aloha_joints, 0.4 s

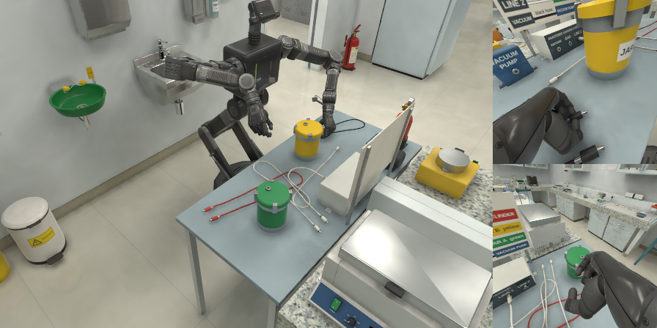R joints 2 114 7 122 -110 58 -67, 466 -399 301, 43 30 -85, 57 -82 0, 14, tips 17 26 106, 17 68 108, 6 43 74, -10 40 66, -21 39 59. L joints 61 54 -88 112 57 -32 47, 410 95 -5, -19 -38 -91, -89 46 -1, 1, tips 18 -35 105, 19 -58 107, 7 -44 67, -10 -40 60, -21 -39 54. Torso joints 277. Base. Camera 1191 -1326 1126, -52 56 -64, 73 68 0
[1.072, 0.939, -1.531, 1.958, 0.994, -0.562, 0.812, 0.01, 0.018, -0.035, 0.105, 0.019, -0.058, 0.107, 0.007, -0.044, 0.067, -0.010, -0.040, 0.060, -0.021, -0.039, 0.054, 0.037, 1.985, 0.123, 2.124, -1.919, 1.005, -1.163, 0.15, 0.017, 0.026, 0.106, 0.017, 0.068, 0.108, 0.006, 0.043, 0.074, -0.010, 0.040, 0.066, -0.021, 0.039, 0.059, 0.277, 0.000, 0.000, 0.000]

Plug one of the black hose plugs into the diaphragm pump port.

[1.062, 0.956, -1.451, 2.034, 0.908, -0.685, 1.032, 0.00, 0.020, -0.048, 0.098, 0.021, -0.044, 0.100, 0.007, -0.044, 0.064, -0.010, -0.041, 0.058, -0.021, -0.040, 0.052, 0.038, 1.985, 0.123, 2.124, -1.918, 1.005, -1.163, 0.15, 0.017, 0.026, 0.106, 0.017, 0.068, 0.108, 0.006, 0.044, 0.074, -0.010, 0.040, 0.066, -0.021, 0.039, 0.059, 0.277, 0.000, 0.000, 0.000]
